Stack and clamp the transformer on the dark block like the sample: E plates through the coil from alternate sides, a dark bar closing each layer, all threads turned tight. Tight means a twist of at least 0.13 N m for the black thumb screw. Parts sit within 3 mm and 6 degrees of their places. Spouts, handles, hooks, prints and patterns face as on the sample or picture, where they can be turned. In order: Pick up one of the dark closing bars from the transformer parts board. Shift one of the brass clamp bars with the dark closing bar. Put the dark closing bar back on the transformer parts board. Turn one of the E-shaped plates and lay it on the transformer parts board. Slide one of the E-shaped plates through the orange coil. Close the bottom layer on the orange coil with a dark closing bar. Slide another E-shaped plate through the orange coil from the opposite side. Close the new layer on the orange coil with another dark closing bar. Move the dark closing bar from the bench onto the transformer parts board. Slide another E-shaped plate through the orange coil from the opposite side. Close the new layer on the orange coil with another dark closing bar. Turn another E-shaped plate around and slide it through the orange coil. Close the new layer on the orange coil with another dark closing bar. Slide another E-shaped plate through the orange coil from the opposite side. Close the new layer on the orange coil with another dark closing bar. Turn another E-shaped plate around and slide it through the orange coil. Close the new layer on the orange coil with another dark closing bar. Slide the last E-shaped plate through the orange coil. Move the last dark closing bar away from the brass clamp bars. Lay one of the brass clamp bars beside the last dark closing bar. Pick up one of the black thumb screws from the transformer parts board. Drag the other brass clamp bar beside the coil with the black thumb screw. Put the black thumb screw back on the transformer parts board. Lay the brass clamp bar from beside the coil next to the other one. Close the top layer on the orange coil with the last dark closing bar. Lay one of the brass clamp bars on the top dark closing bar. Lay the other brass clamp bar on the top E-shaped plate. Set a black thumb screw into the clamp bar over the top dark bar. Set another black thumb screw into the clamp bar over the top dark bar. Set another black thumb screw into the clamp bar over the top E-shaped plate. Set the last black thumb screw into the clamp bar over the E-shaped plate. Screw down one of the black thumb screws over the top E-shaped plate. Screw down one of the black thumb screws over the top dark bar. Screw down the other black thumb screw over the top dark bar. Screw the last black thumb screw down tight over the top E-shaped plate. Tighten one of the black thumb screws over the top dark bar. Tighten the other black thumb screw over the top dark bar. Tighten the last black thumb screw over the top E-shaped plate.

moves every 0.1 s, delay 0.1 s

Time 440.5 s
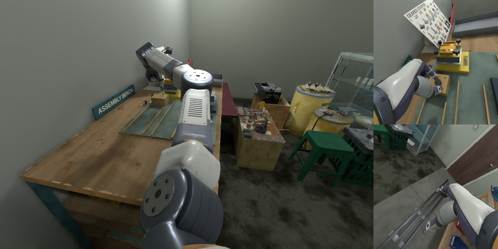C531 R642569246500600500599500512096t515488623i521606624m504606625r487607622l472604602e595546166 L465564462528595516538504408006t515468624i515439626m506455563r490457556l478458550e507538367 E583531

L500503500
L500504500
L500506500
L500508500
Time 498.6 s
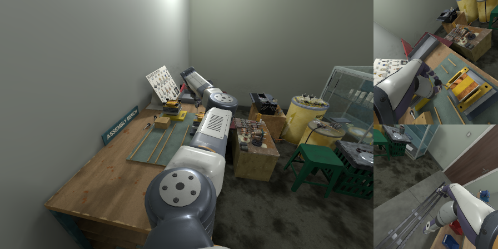C531 R642569246500600500599500512096t515488623i521606624m504606625r487607622l472604602e595546166 L516594465499600504460503408006t515468624i516439626m506455563r490458556l478458551e527555365 E583531

L500504499
L499504500
L499504501
L499504501
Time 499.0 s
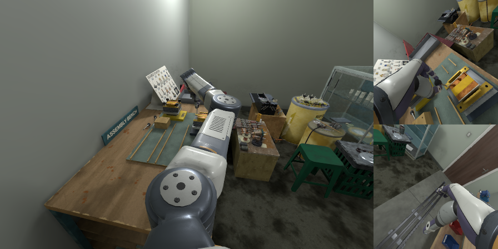C531 R642569246500600500599500512096t515488623i521606624m504606625r487607622l472604602e595546166 L516595465498600507460506408006t515468624i516439626m506455563r490458556l478458551e529556364 E583531

L500502500
hold
hold
hold
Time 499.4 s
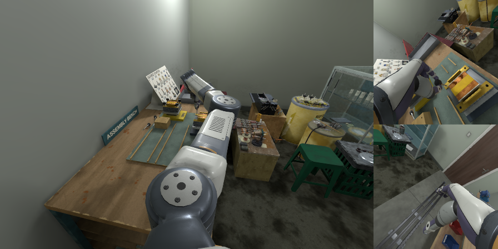C531 R642569246500600500599500512096t515488623i521606624m504606625r487607622l472604602e595546166 L516596465498600507460505408006t515468624i516439626m506455563r490458556l478458551e529556364 E583531

L500501500
L500503500
L500504500
L500504500
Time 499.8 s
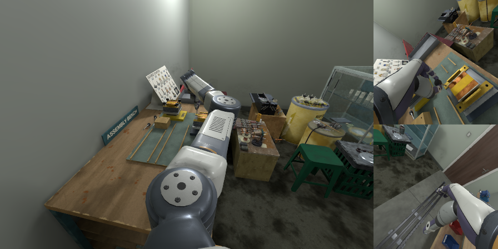C531 R642569246500600500599500512096t515488623i521606624m504606625r487607622l472604602e595546166 L516597465498600507460505408006t515468624i516439626m506455563r490458556l478458551e529557364 E583531

L500504500
L500503500
L501502500
Lt501489497i502514495
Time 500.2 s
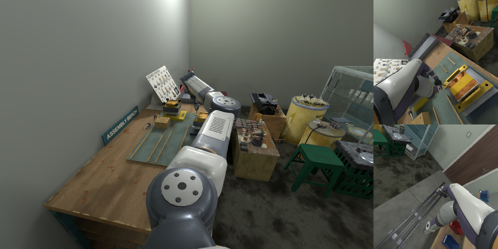C531 R642569246500600500599500512096t515488623i521606624m504606625r487607622l472604602e595546166 L516598465498600507460505408006t515468624i516439626m506455563r490458556l478458551e529557364 E583531

L500500500
hold
hold
L500502500
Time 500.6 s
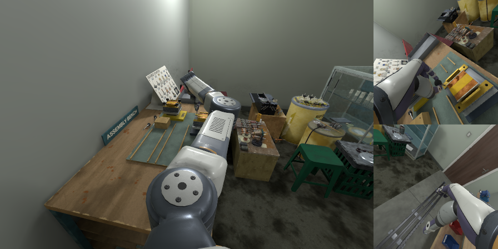C531 R642569246500600500599500512096t515488623i521606624m504606625r487607622l472604602e595546166 L516599465498600507460505408006t515469624i515439625m506455563r490458556l478458551e530557364 E583531

L500503500
L500504500
L500504500
L500504500
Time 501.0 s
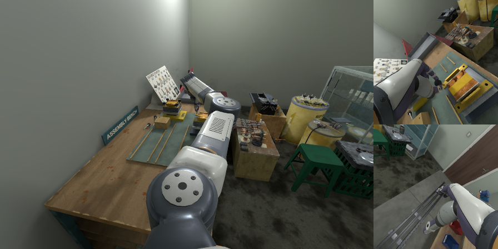C531 R642569246500600500599500512096t515488623i521606624m504606625r487607622l472604602e595546166 L516600465498600507460505408007t515469624i515439625m506455563r490458556l478458551e530558364 E583531

L501504500
hold
hold
hold
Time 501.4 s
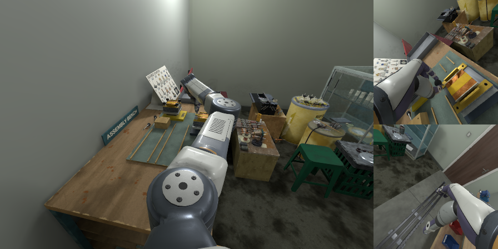C531 R642569246500600500599500512096t515488623i521606624m504606625r487607622l472604602e595546166 L516601465498600507460505408007t515469624i515439625m506455563r490458556l478458551e530558364 E583531

L499502500
L499504500
L500504501
L500504501
L500504500
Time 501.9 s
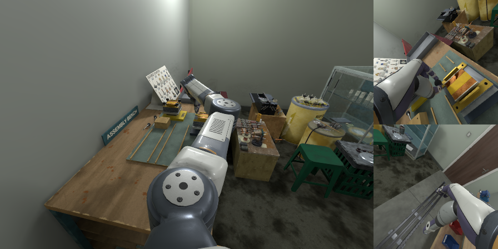C531 R642569246500600500599500512096t515488623i521606624m504606625r487607622l472604602e595546166 L516602465498600507460505408007t515469624i515439625m506455563r490458556l478458551e530559364 E583531

L500504500
hold
hold
Lt501491498i502511497
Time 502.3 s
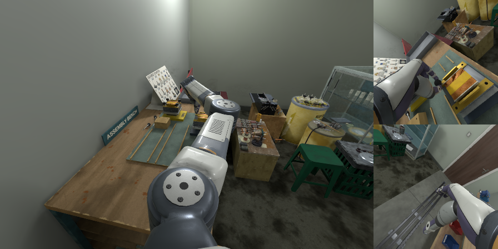C531 R642569246500600500599500512096t515488623i521606624m504606625r487607622l472604602e595546166 L516604465498600507460505408007t515469624i515438626m507455563r490458556l478458551e530560364 E583531

Lt500497499i500504499
Lt500501500i500499500
Lt500503500i500497500
Lt500505500i500496500
hold
Li499497500m500500502r500501502l500501501
Li500498500m500502506r500503503l501503503
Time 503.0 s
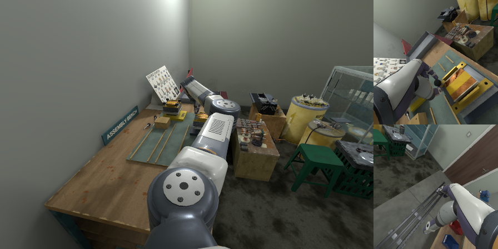C531 R642569246500600500599500512096t515488623i521606624m504606625r487607622l472604602e595546166 L516604465498600507460505408014t515473624i515434626m506455563r490458556l478458551e530560364 E583531

Lm500501504r500502506l500501504
Lm500501507r500501504l500501503
Lr500500503l500499504
Lm500500505r500500502l501501504
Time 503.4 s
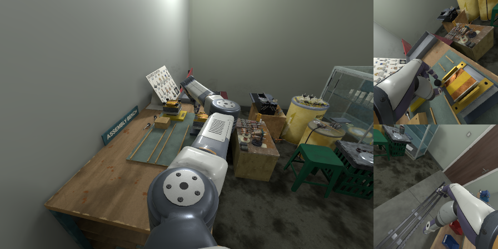C531 R642569246500600500599500512096t515488623i521606624m504606625r487607622l472604602e595546166 L516604465498600507460505408014t515474624i515432626m507457570r490460562l478460555e530560364 E583531

Lr500500502l501501504
L500499500m500500502r500500502
L500494500r500500502
L499487499500498500500r500500502
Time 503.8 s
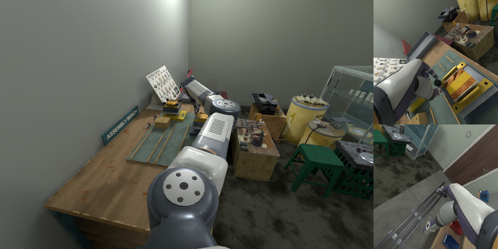C531 R642569246500600500599500512096t515488623i521606624m504606625r487607622l472604602e595546166 L516603465498600507460505408014t515474624i515432626m507457573r490460564l479461559e530560364 E583531

L497483495499494500500
L493482491499490500500
L488487483498487499500e520495492
L483493477498485499500e523497490
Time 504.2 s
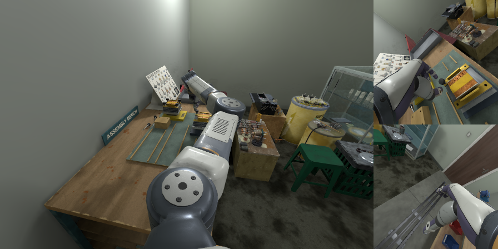C531 R642569246500600500599500512096t515488623i521606624m504606625r487607622l472604602e595546166 L514597462498600506470505405014t515474624i515432626m507457574r490460566l479461559e533558363 E583531

L479497473498484499500e523500488
L478499472498483499500e521503488
L478498471497482499500e519501489
L479497473497483499500
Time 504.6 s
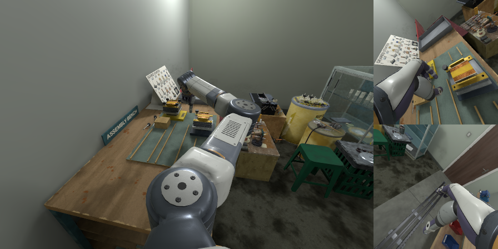C531 R642569246500600500599500512096t515488623i521606624m504606625r487607622l472604602e595546166 L505595451499600503494503400014t515474624i515432626m507457574r490460566l479461559e542557358 E583531

L482500477498486499500
L486505482499489500500
L493505490499494500500
L497502497
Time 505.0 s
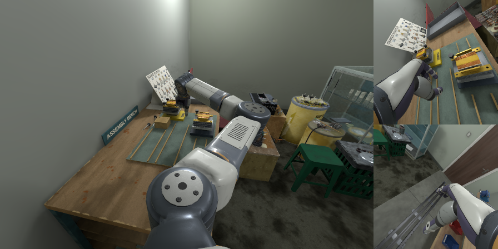C531 R642568246500600500599500512096t515488623i521606624m504606625r487607622l472604602e595546166 L498595442500600501513501401014t515474624i515432626m507457574r490460566l479461559e548558354 E583531

hold
hold
B499500500
B492502500
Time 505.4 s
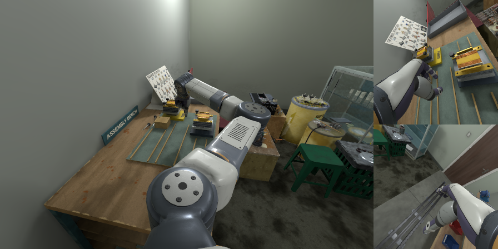C531 R642568246500600500599500512096t515488623i521606624m504606625r487607622l472604602e595546166 L498596442500600500513500401014t515474624i515432626m507457574r490460566l479461559e548558354 E583531

B480507500
B467512501
B455515501
B446518501
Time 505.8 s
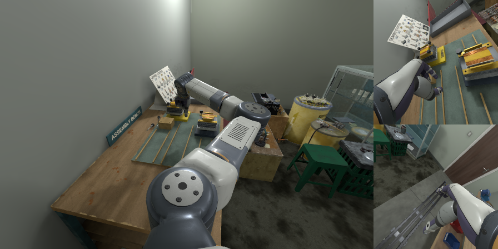C531 R642569246499600500599501512096t515488623i521606624m504606625r487607622l472604602e596546166 L498595442500600500513500401014t515474624i515432626m507457574r490460566l479461559e549558353 E583531

B443520501
B443520501
B449518500
B457515500
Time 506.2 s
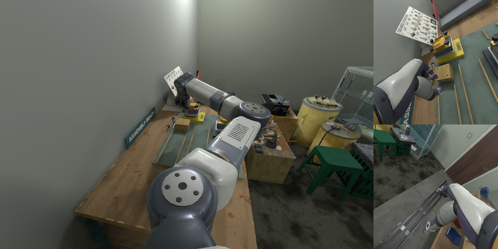C531 R642568246500600500599500512096t515488623i521606624m504606625r487607622l472604602e599546166 L498596442500600500513500401014t515474624i515432626m507457574r490460566l479461559e551558353 E583531

B469510501
B482506501
hold
hold
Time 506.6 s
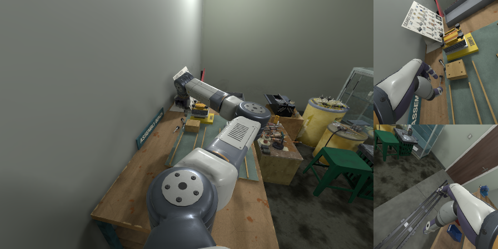C531 R642568246501600500599499512096t515488623i521606624m504606625r487607622l472604602e597546166 L499596442501600500513500401014t515474624i515432626m507457574r490460566l479461559e549558354 E583531

hold
hold
hold
hold
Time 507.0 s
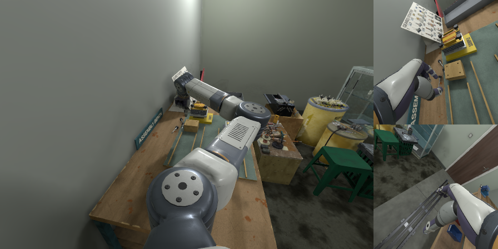C531 R642569246500600500599500512096t515488623i521606624m504606625r487607622l472604602e595546166 L498596442500600500513500401014t515474624i515432626m507457574r490460566l479461559e548558354 E583531

hold
hold
hold
hold
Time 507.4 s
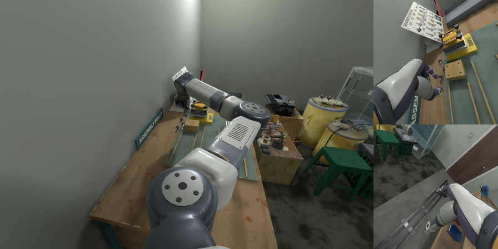C531 R642569246500600500599500512096t515488623i521606624m504606625r487607622l472604602e595546166 L498596442500600500513500401014t515474624i515432626m507457574r490460566l479461559e548558354 E583531

hold
hold
hold
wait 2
L497499502499497499500t500501500i500499499
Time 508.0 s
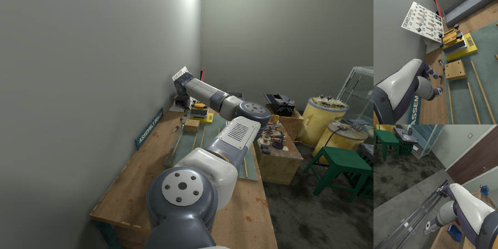C531 R642568246500600500599500512096t515488623i521606624m504606625r487607622l472604602e595546166 L498596442500600500513500401014t515474624i515432626m507457574r490460566l479461559e548558354 E583531

L494501505499492499500
L490510509498485498500i500499500
L487521512497478496500
L484530515497473495500
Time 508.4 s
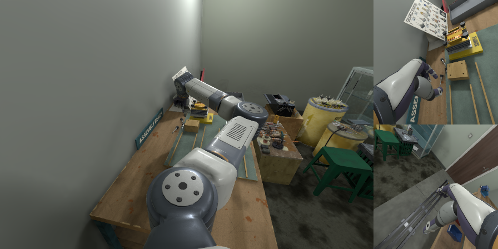C531 R642568246500600500599500512096t515488623i521606624m504606625r487607622l472604602e595546166 L496597444502600498524498403016t515475624i515431625m507457574r490460566l479461559e546559355 E583531

L481534516497469494500
L481534516497469494500
L483531514498471494500
L485527512499474494500
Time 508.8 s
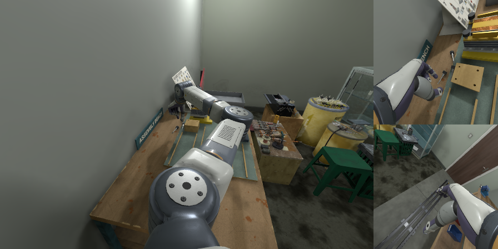C531 R642568246500600500599500512096t515488623i521606624m504606625r487607622l472604602e595546166 L489610450511599496561490421016t515475624i515431626m507457574r490460566l479461559e537565360 E583531

L487523510500477495500
L490519508501481496500
L493517506501485497500
L496513504500492498500
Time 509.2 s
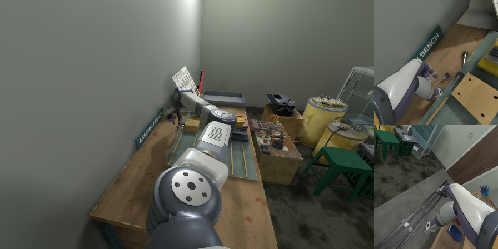C531 R642568246500600500599500512096t515488623i521606624m504606625r487607622l472604602e595546166 L484620454519598501582484446016t515475624i515431626m507457574r490460566l479461559e527569364 E583531

L498510502500497499500
L500506501500499500500
L500503500
hold
